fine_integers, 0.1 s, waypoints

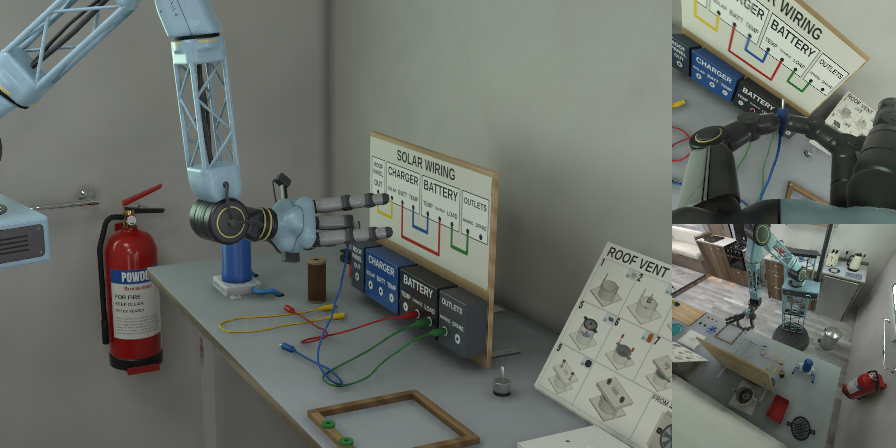R 680 -311 271, 97 -7 -24, 5 -89 46, 6, tips 0 -18 159, 30 121 160, 0 12 160, -30 116 165. Camera -490 -1793 780, 59 77 -25, 79 -61 0
67954,-31085,27098,21804,4662,16793,589,0,-1751,15863,3034,12103,16027,0,1169,16036,-3034,11573,16461

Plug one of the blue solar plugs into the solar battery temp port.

71412,-28437,21803,22158,3193,13924,0,0,-747,15311,3034,12127,16061,0,-394,15118,-3034,12136,15968
